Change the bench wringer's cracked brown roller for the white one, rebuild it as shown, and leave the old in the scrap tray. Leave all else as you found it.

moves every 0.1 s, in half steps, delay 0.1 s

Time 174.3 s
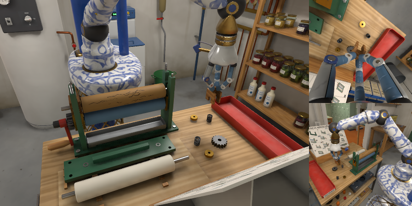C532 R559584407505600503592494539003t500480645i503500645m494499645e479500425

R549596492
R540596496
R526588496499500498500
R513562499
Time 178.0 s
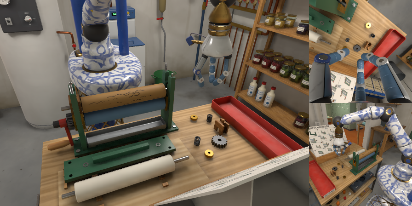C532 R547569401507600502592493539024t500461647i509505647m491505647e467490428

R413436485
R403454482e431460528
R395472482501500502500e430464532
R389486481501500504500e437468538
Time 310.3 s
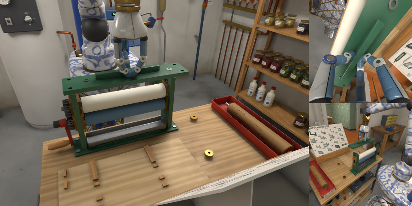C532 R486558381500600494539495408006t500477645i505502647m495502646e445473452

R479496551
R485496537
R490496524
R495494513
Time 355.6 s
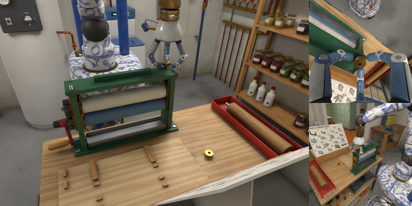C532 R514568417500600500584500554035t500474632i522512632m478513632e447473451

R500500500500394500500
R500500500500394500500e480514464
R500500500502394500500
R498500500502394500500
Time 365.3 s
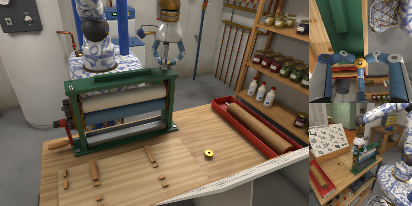C532 R514569417500600500538500592023t500479632i517509631m485510631e445474447

R500496502500604500500m514491489
R500496502500604500500
R500496502498602500500
R500496502498602500500
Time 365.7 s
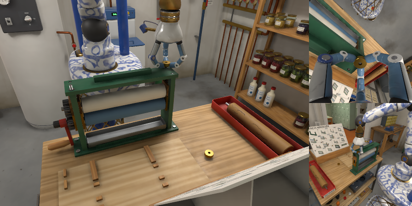C532 R514569417500600500588500547023t500479632i517510631m485510631e447473451

R500496502500602500500
R499496504500602500500
R499496504498602500500
R501496504498602500500
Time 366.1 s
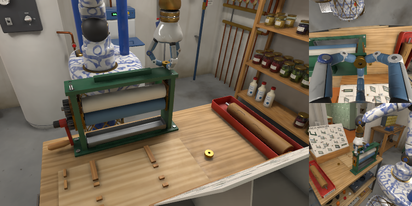C532 R513569417500600500593500463023t500480632i516510631m484510631e450472455

R501496504500602500500
R501496504500602500500
R501496504500602500500
R501496504498604500500
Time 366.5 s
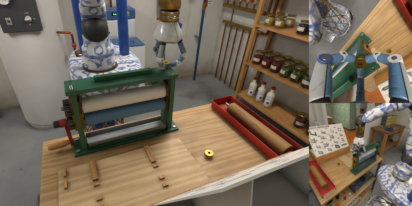C532 R513569417500600500540501408023t500480632i516510631m484510632e451472457

R501496502498604500500
R501496502500602500500
R503496503500602500500
R503496503498602500500
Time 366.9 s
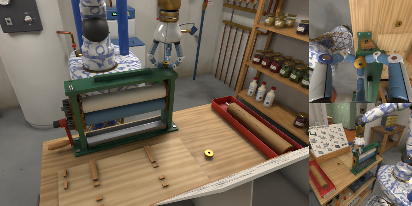C532 R513569417500600501464501407023t500480631i516511631m484510632e452472458

R503496503498602500500
R503496503500602500500
R503496503500602500500
R503496503498600501500
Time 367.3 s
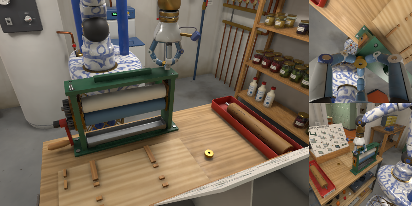C532 R513569417500600501409500459023t500480631i517511632m484510632e453471459

R503496503498584501500
R502496500500562500500
R502496500500534500500
hold
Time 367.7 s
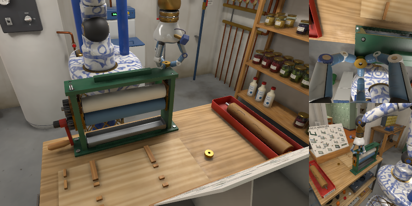C532 R513569417500600500400500505023t500480631i517511632m484510632e453471460

hold
Rt500508495i488493492m512492492
R502496500500494500500t500503499i495497498m504497498
R502496500500474500500t500499500i500500501m499500500
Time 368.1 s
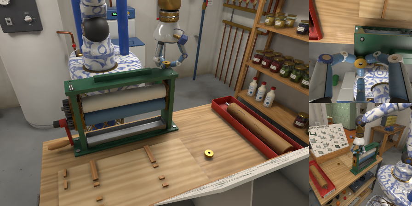C532 R513569417500600500400500505024t500480632i517511632m484511632e453471460

R502498500500452500500t500499500i501500500m499500500e494500492
R502498500500424500500t500498499i501500499m499501499
R500500500500402500500t500498500i502500499m499501499
R500500500500394500500t500496500i503500499m498502499
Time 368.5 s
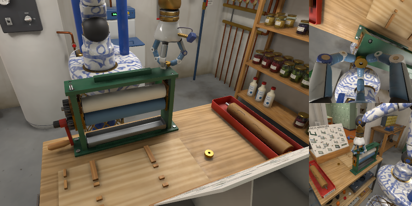C532 R514569417500600500411500454029t500478632i519513633m481512632e452471459

R500500500502394500500t500497500m498502499
R500500500502394500500
R500500500500392500500
R500500500500392500500m499500500
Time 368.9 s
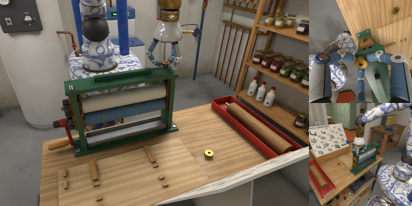C532 R514569417500600500462500408034t500475632i521513632m479513631e452472458

R500500500500394500500i501500500m499500501
R500500500500394500500t500499501
R498500500500394500500m499500501
R500500500501394502500e491504485
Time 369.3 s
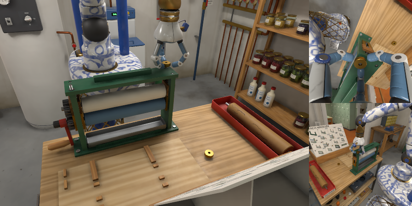C532 R514569417500600500541500409035t500474632i522513632m478514632e451472457

R500500500501394502500
R500500500502394500500
R500500500500392500500
R500500500500392500500
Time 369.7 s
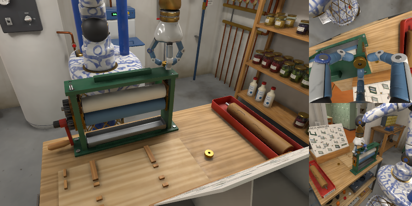C532 R514569417500600500594500467036t500474633i522513632m478513633e450472455

R500498500502394500500
R498498500502394500500e488504483
R500500500500394500500
R500500500500394500500
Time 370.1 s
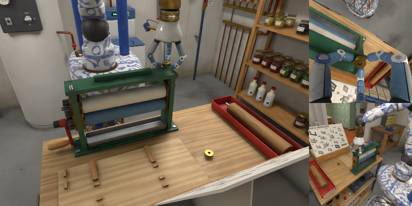C532 R514569417500600500589500545036t500474633i522513632m478513633e448473452

R500500500500394500500e485506476
R500500500500394500500
R498500500502394500500
R500502502502392500500
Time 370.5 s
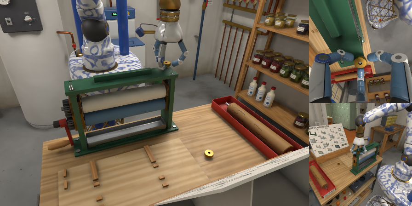C532 R514569417500600500529500596036t500474633i522513632m478513633e445474447

R500502500500394500500
R500500500500394500500e474522454
R500500500500396500500
R500500498502414500500
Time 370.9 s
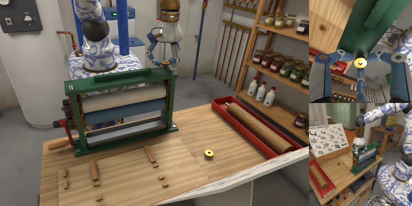C532 R514569417500600500443500582036t500474633i522513632m478513633e439479436

R500500500500436500500
R500500500500466500500
hold
hold
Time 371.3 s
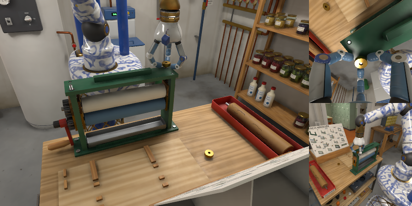C532 R514569417500600500421500561036t500474633i522513632m478513633e437482432

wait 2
Rt500505500i496498500m504497500
R500500502500502500500
R500500502500512500500t500505500i496498500m504497500
R500498500500526500500t500503500i501500500m504497500
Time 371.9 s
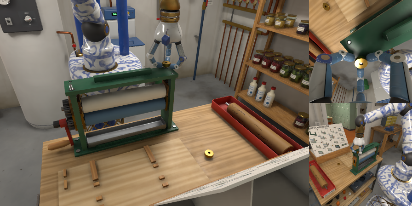C532 R514569417500600500422500563029t500478633i520512633m481511633e437482432

R500498500500548500500t500498500m504497500
R500500500498570500500t500499499i498500499m501499499
R498500500498588500500t500505496i491495495m506496495
R500498500500598500500t500511494i485492491m512493490
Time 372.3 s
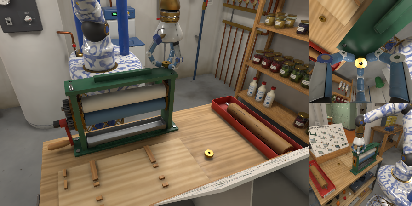C532 R514569417500600500455500589027t500477632i520511632m483510633e440478439

R500498500500602500500t500513492i483490488m516490487
R500498500498602500500t500512493i484491489m516491488
R500496500498602500500m515491489
R500496500500602500500
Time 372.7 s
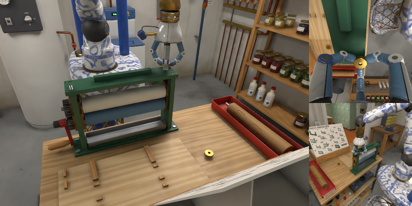C532 R514569417500600500520500598023t500479631i518510631m485509631e444475446

R500496502500602500500
R500496502498602500500
R500496502498604500500
R500496502500604500500
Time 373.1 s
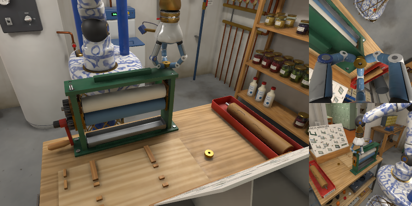C532 R514569417500600500583500556023t500479632i517510631m484509631e448473451

R500496502500602500500
R499496504498602500500
R499496504498602500500
R499496504500602500500
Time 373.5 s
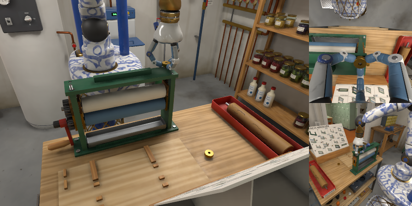C532 R514569417500600500598500481023t500479632i517510631m484509632e450472454

R501496504500602500500
R501496504498602500500
R501496504498602500500
R501496504500604500500
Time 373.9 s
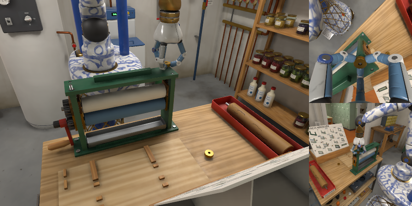C532 R513569417500600500548500413023t500480632i517510631m484509632e451472457

R501496504500604500500
R503496505498602500500
R503496503498602500500
R503496503498602500500
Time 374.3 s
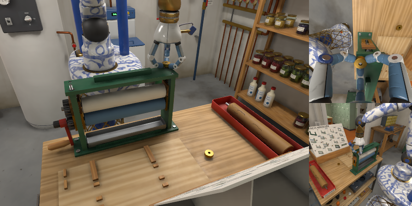C532 R513570417500600500482500402023t500480632i517511631m484509632e452472458

R503496503498602500500
R503496503498602500500
R503496503500602500500
R503496503500600500500
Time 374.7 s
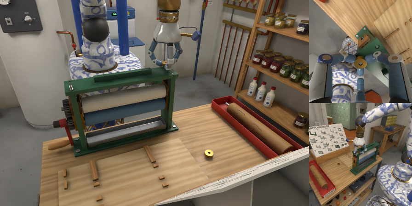C532 R513570417500600500418500443023t500480632i517511631m484510632e453472459

R504496501500584500500
R502496500498562500500
R502496500498534500500
hold
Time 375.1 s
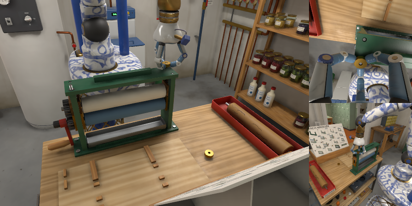C532 R513570417500600500400500502023t500480632i517511631m484510632e453472460

hold
Rt500508495i488493492m512492491
R502496500500494502500t500503499i496497498m505497498
R502496500500474502500t500499500i500500501m500500501
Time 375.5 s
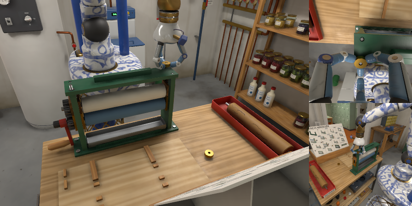C532 R513570417500600500400500507023t500480632i517511632m484510632e453471460

R502498500500452500500t500499500i501500500m499501500
R502498500500424500500t500498499i501500499m499501499e494500490
R502500500500402500500t500497500i501500499m499501499
R500500498502394500500t500496500i503500499m497502499
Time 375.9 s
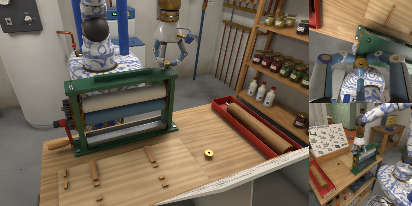C532 R514569417500600500404500473028t500479632i519513633m482511633e453471459

R500500500502392500500i503500499
R500500500500394500500i502500500
R498500500500394500500i499500500m499501499
R498500500500394500500i499500500m500500499
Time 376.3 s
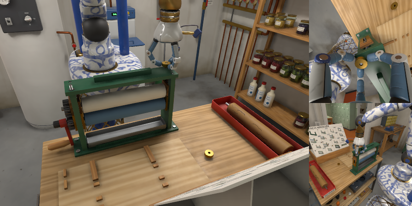C532 R514569417500600500453500412034t500475632i522513632m479512632e452472458

R500500500502392500500m499501500
R500500500502394500500i501500500m499500501
R500500500500394500500i501500501
R500500500500394500500t500500501
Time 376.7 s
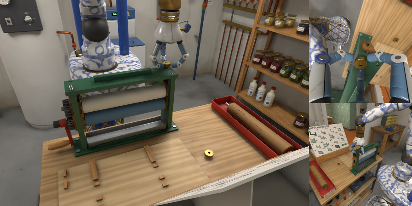C532 R514569417500600500531500405034t500474632i521513632m478513632e451472457

R500500500500394500500e491504485
R500500500500392500500
R498500500502394500500
R500500500501394502500
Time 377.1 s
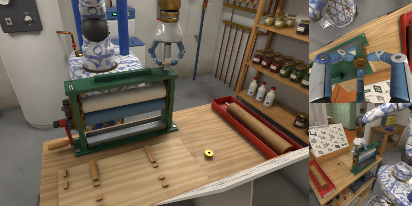C532 R514569417500600500590500457035t500474633i522513633m478513632e450472455

R500500500500394500500
R500498500500392500500
R500498502500392500500
R500500500502394500500e485506476
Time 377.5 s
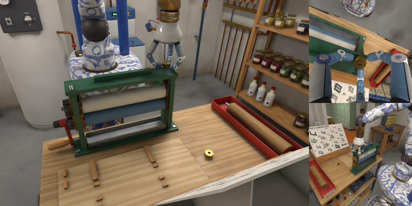C532 R514569417500600500589500545035t500474633i522513633m478513632e448473452

R500502500500394500500
R500500498500394500500
R500500500500394500500
R498500500502394500500e480514464
